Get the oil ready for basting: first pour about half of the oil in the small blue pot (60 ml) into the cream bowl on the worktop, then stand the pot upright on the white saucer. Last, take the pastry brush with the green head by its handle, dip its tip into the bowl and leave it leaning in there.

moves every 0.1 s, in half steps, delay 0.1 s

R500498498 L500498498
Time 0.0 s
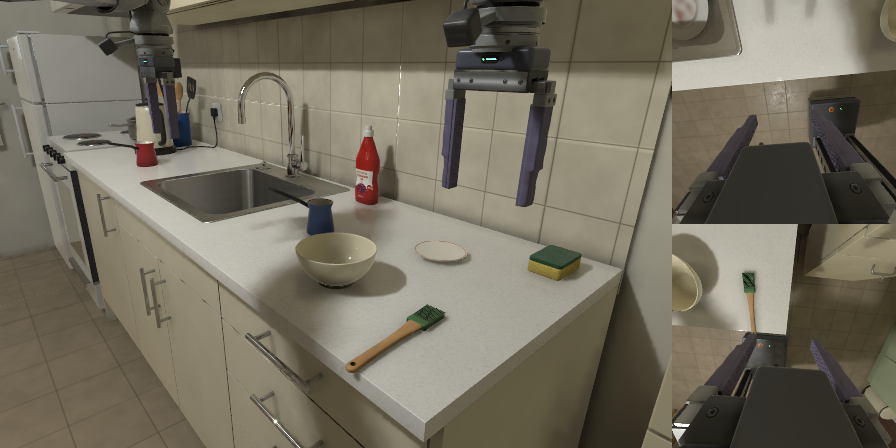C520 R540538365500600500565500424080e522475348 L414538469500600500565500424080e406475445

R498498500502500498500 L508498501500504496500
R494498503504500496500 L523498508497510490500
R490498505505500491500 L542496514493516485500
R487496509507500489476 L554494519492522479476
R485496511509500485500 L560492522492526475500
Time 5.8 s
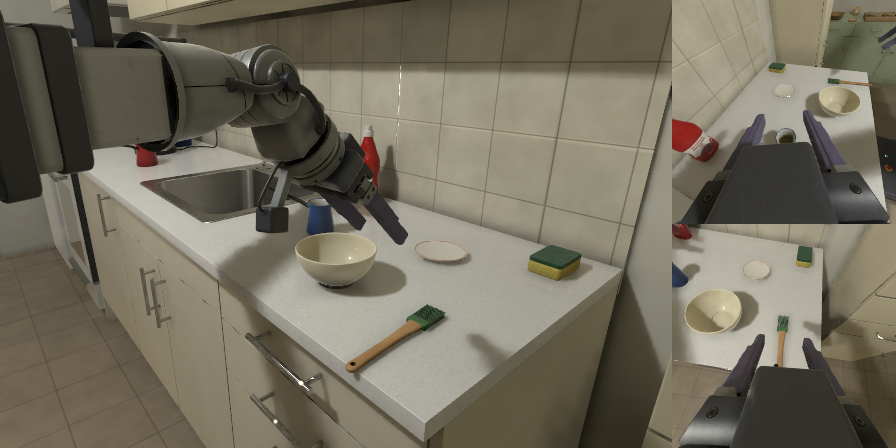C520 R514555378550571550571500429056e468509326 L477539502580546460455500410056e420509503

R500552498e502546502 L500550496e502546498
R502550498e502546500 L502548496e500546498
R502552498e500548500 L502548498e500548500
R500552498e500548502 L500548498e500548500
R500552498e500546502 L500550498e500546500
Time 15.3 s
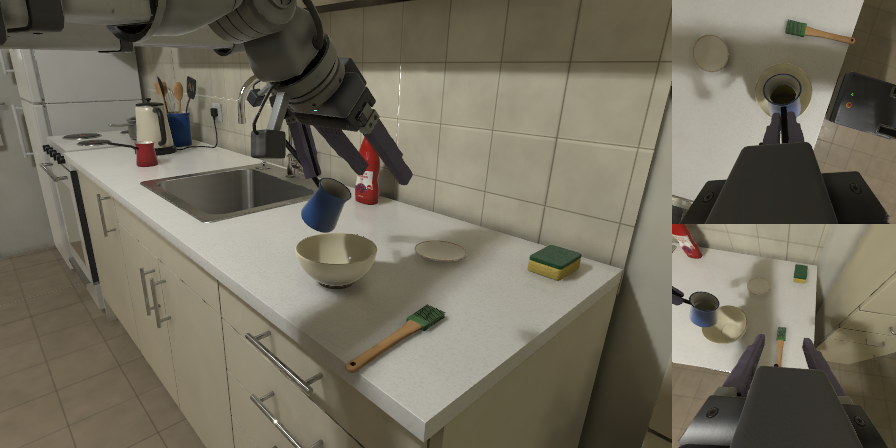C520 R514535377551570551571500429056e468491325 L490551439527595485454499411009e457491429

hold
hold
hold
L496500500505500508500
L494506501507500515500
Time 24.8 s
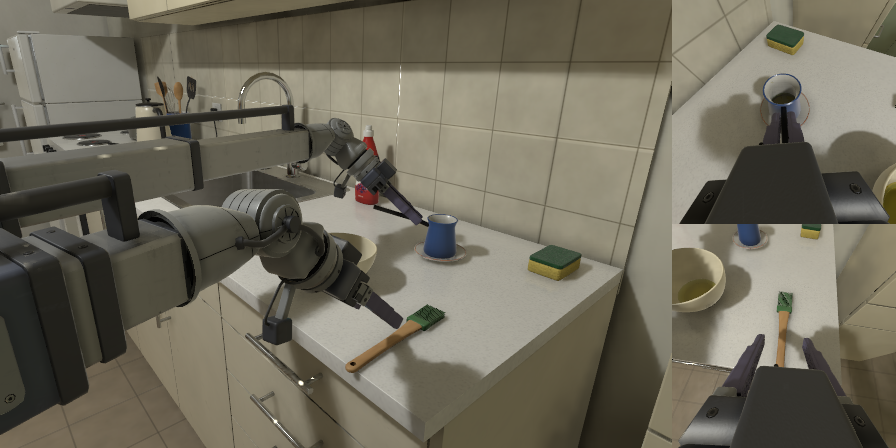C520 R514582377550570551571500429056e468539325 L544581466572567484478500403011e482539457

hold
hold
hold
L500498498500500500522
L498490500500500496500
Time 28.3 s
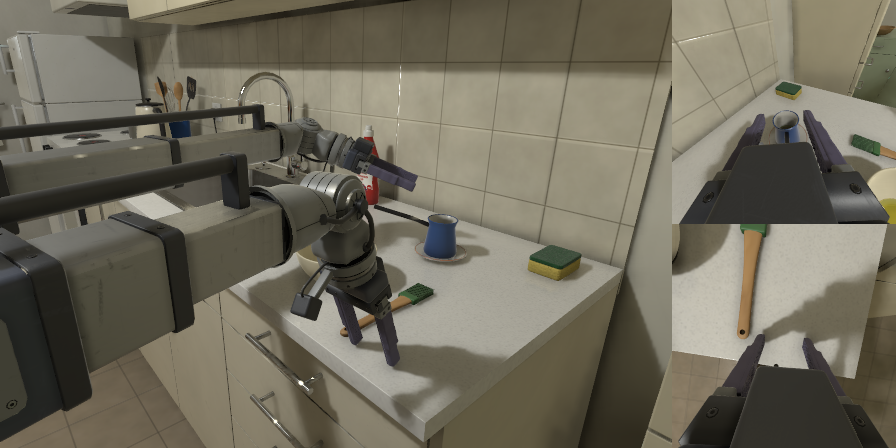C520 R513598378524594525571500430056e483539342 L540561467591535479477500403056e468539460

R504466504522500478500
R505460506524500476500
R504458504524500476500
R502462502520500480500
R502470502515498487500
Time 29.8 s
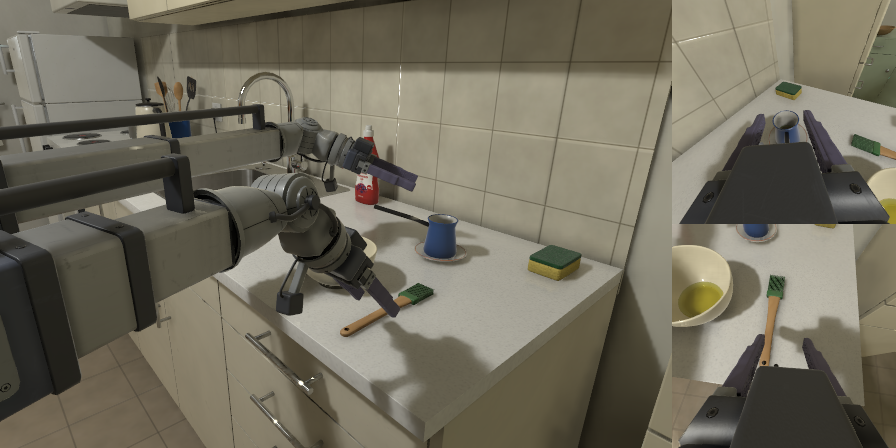C520 R515586392546576546571500429056e473539342 L540561467591535479477500403056e468539460

R494534525480500520500
R494536503478500524500
R493534493478500524500
R495528492478500522500
R495520494482500518500
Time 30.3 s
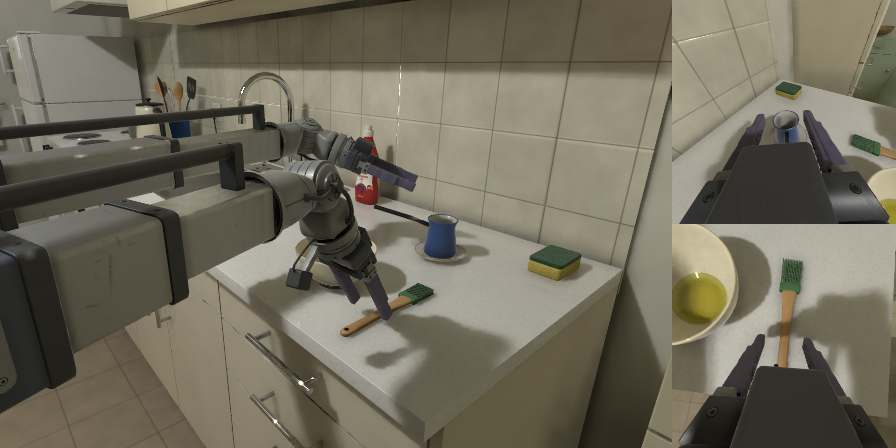C520 R513595399533589532570500429056e480539358 L540561467591535479477500403056e468539460

R496512496487500513500
R498504496
R500500496498500502500
hold
hold
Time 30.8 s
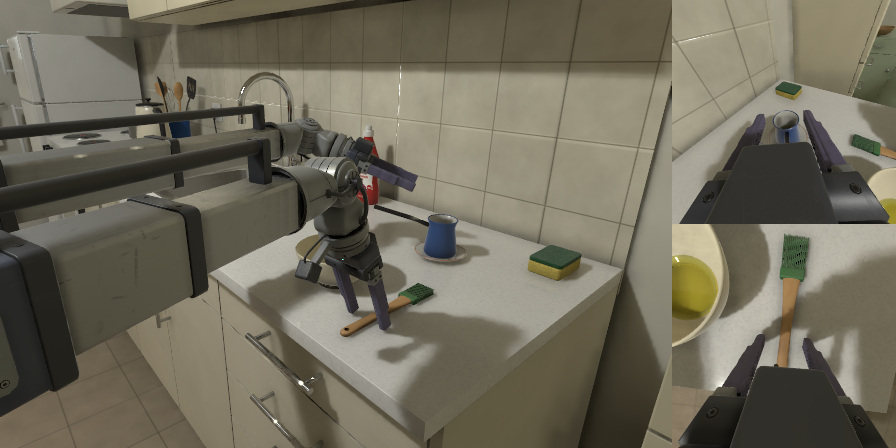C520 R513598398524594523570500429056e485539363 L540561467591535479477500403056e468539460

R498498500500500500460
R498498500500500500460
R500498498500500500460
R500496498
R500496498500500500460
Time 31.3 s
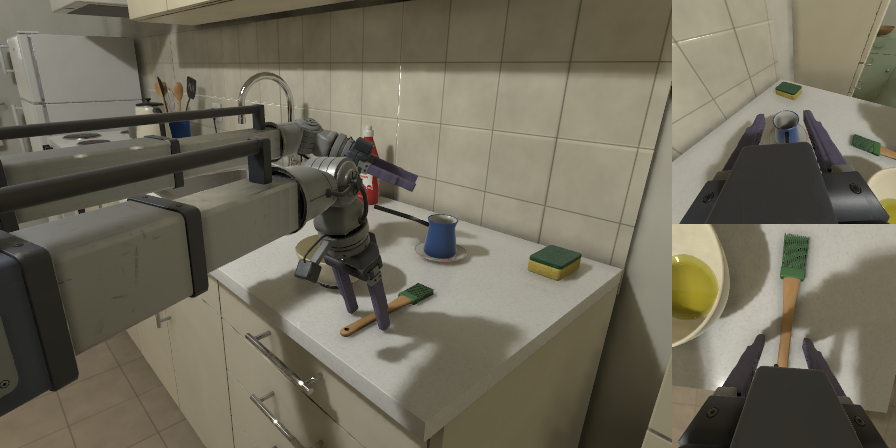C520 R513598399524594523570500429052e485539363 L540561467591535479477500403056e468539460

R500496498500500500460
R500498498500500500466
hold
hold
hold
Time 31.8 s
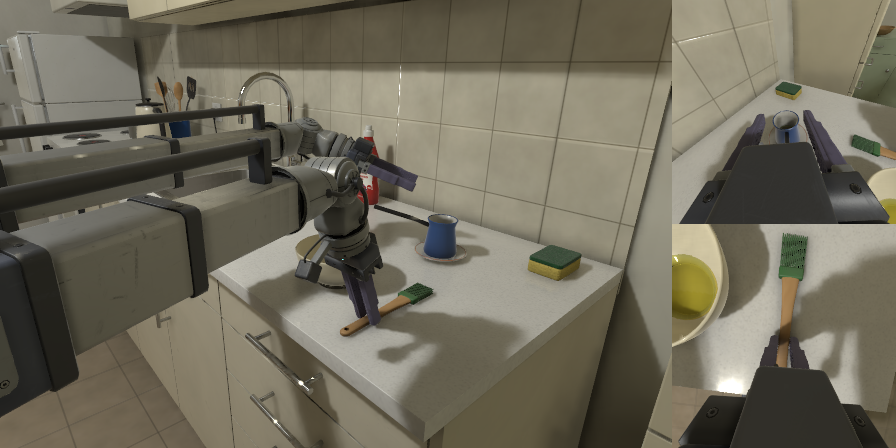C520 R513598398524594523570500429016e485539363 L540561467591535479477500403056e468539460

hold
hold
R500494500 L500494498
R500482500e500484500 L500482498e500484502
R498464498e498468500 L500464498e500468502
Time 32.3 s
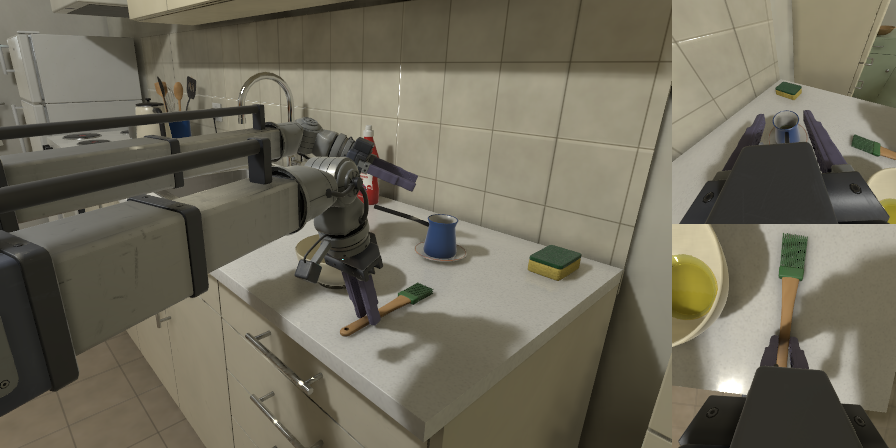C520 R513598399524594523570500429016e485539363 L540561467591535479477500403056e468539460

R498448498e496456496 L500448498e500456502
R500438498e493452495 L500438498e498452502
R500438498e495452494 L500438498e498452502
R500438498e495452494 L498440498e498452502
R500440498e498454496 L498444498e498454500
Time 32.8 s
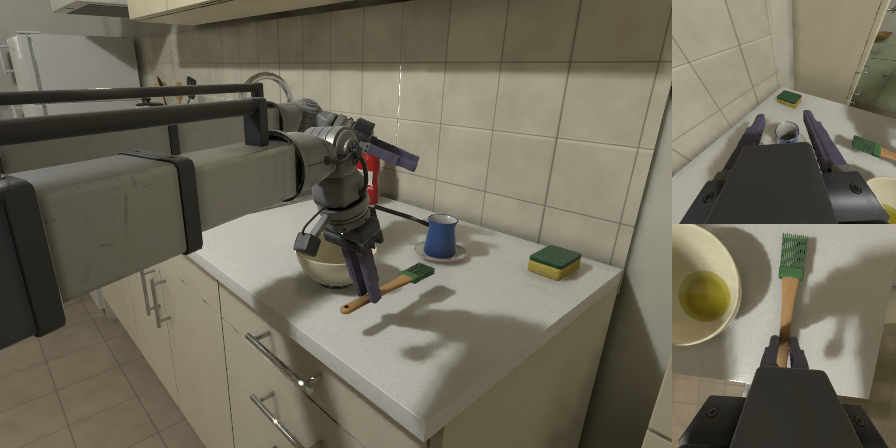C520 R513587399524594524570500429016e484528362 L540550467592534479477500403056e468528460

R500440498e498454498 L500444498e500454502
R500446498e500454502 L500450498500500504500e502454502
R500458498e505460506 L500464498e504460500
hold
L500494498
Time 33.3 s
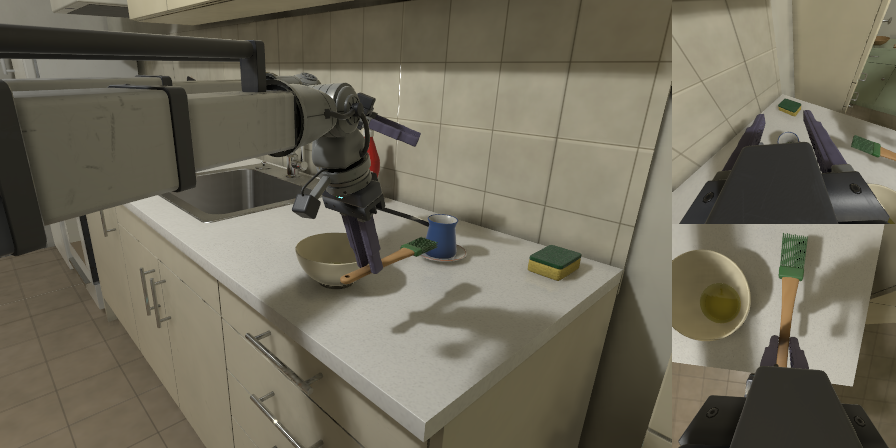C520 R513575399524594523570500429016e485516363 L540538467591535479478500403056e468516460

hold
hold
hold
R476496506500494500500
R453498516500486500500
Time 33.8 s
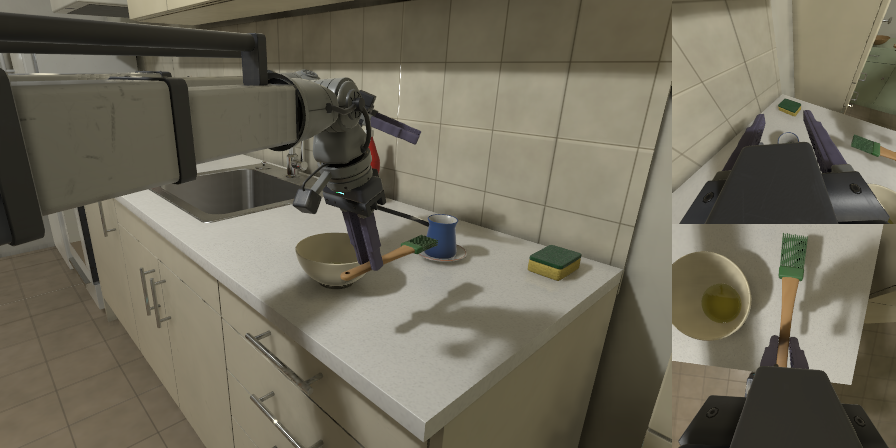C520 R513575399524594523570500429016e485515363 L540538467591535479477500403056e468515460

R428498523498480500500
R414500524498476502500
R406502525496474502500
R410504521494474505500
R429510517485480511500
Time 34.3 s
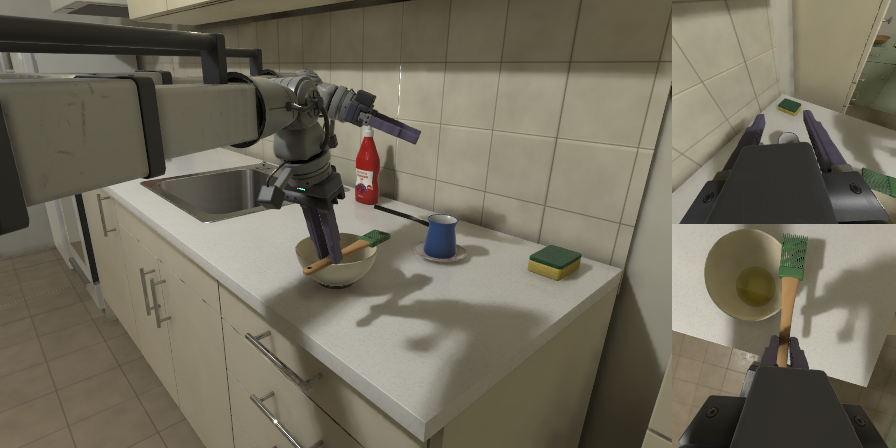C520 R495575404519595524581499442016e473515366 L540538467591536479477500403056e468515460

R453514510475488516500
R479512512470494519500
R497508510468498519500
R507502509468500519500
R509498511469500517500
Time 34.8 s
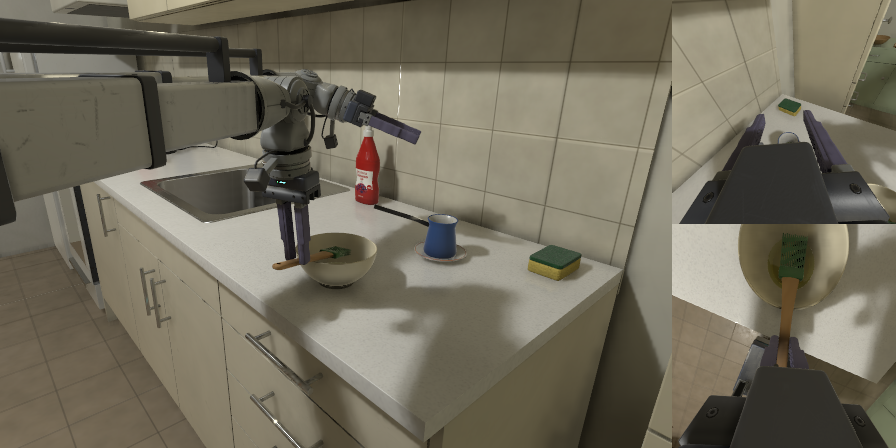C520 R484578408503600506587500451016e473515382 L540538467591536479477500403056e468515460

R507494511471500515500
R507492511475500512500
R507490509481500510500
R505492506487500507500
R502494502492500505500
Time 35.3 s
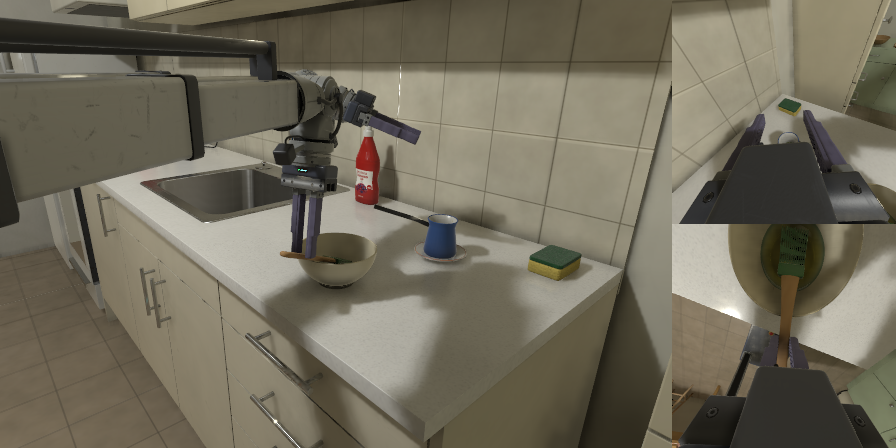C520 R486577412491598483587499451016e482515399 L540538467591536479478500403056e468515460

R500496498
hold
hold
R500498498500500500522
hold
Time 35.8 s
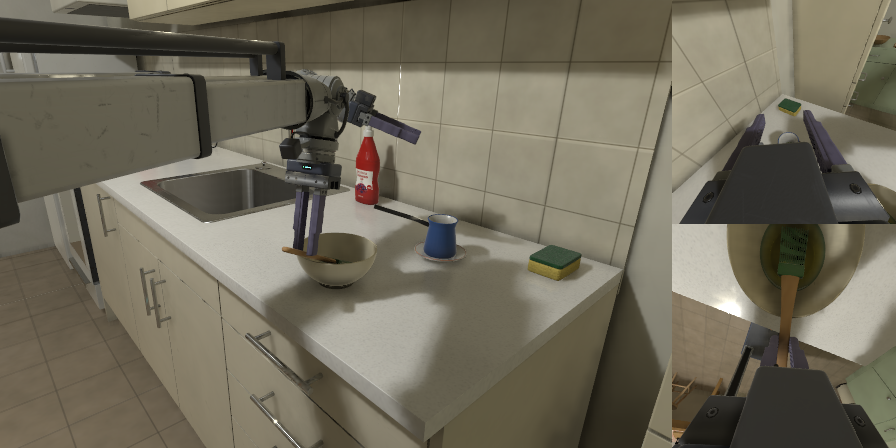C520 R487576412489597479587500451016e484515402 L540538467591535479477500403056e468515460

hold
hold
hold
hold
R495500490502500500540
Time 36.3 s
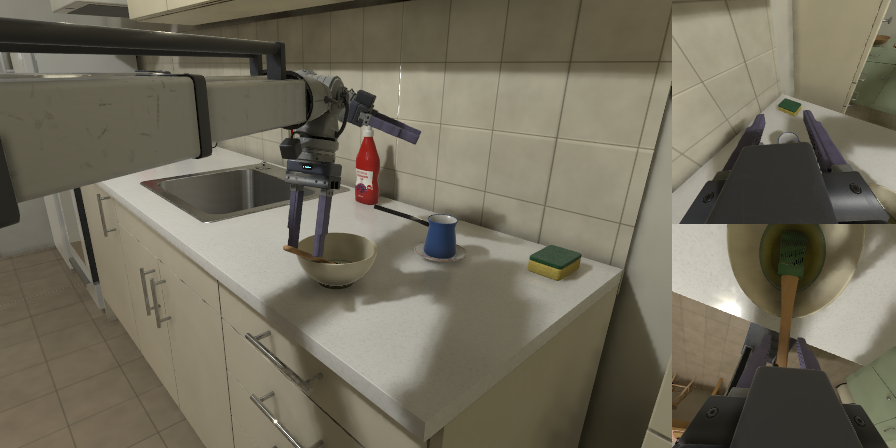C520 R487576412489597479587500451038e484515402 L540538467591535479477500403056e468515460

R488502475506500497540
R478504458512500495534
R469504443513500493500
R464504433515500491500
R463504431517500490500
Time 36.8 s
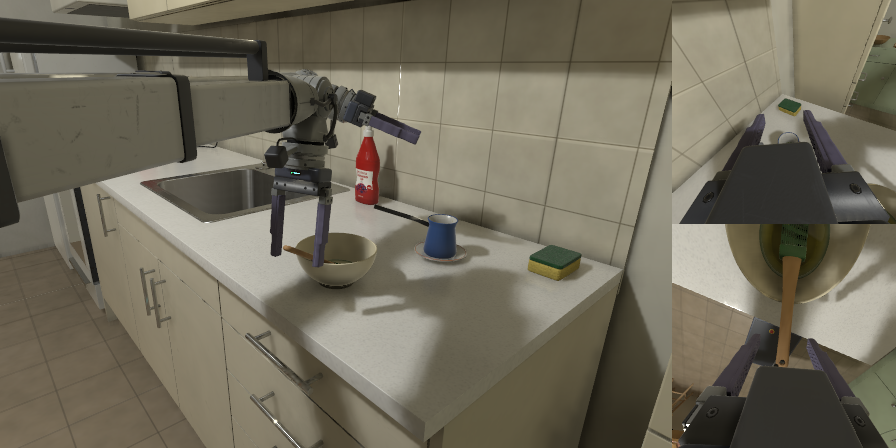C520 R483577405492599486587500451073e478515391 L540538467591535479477500403056e468515460

R464502433517500492500
R464500435515500493500
R469500443513500493500
R476500454511500493500
R485498471
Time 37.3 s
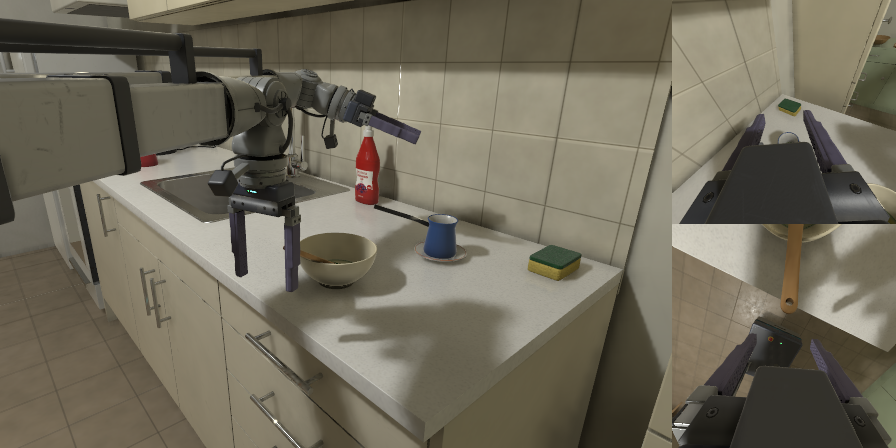C520 R474578389500600499587500451080e464515366 L540538467591535479477500403056e468515460

R493498487
hold
hold
hold
hold
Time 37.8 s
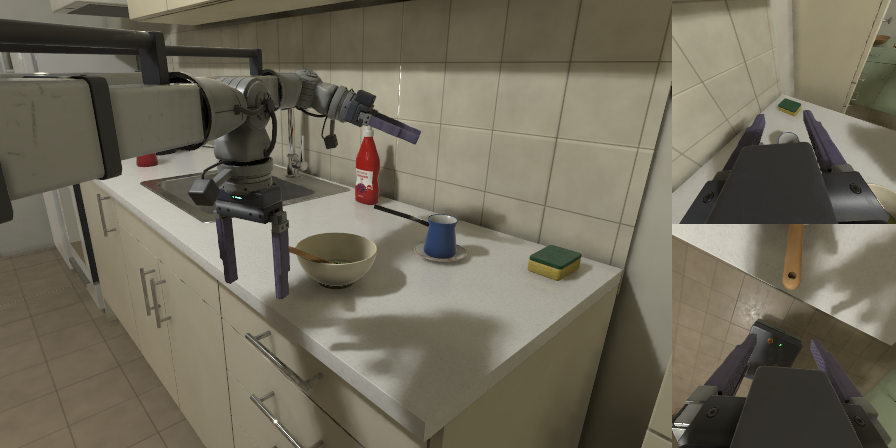C520 R472578385501600502587500451080e461515361 L540538467591535479477500403056e468515460

hold
hold
hold
hold
hold
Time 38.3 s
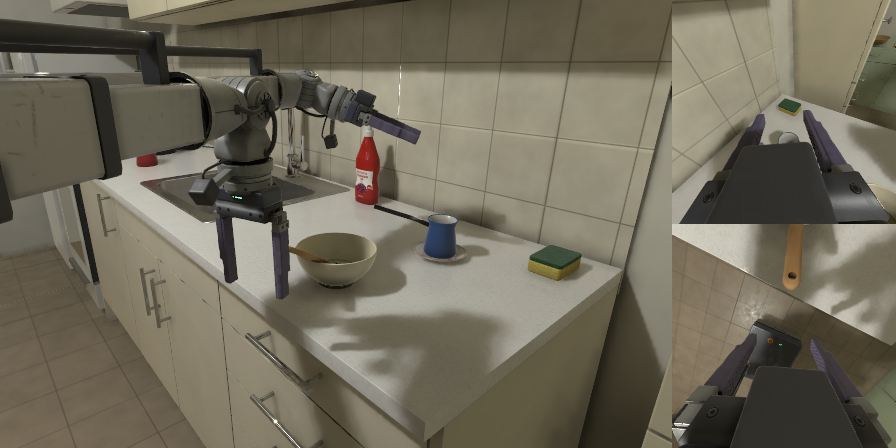C520 R472578385501600502587500451080e462515361 L540538467591535479477500403056e468515460

hold
hold
hold
hold
hold
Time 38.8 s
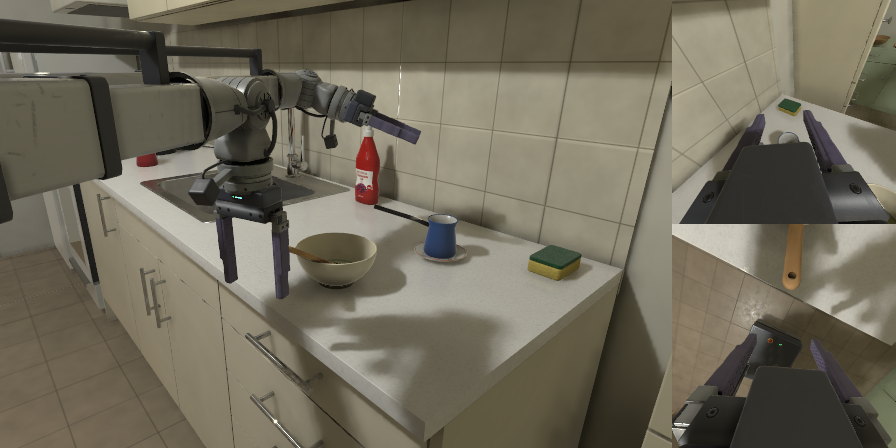C520 R472578385501600502587500451080e462515361 L540538467591535479477500403056e468515460

done
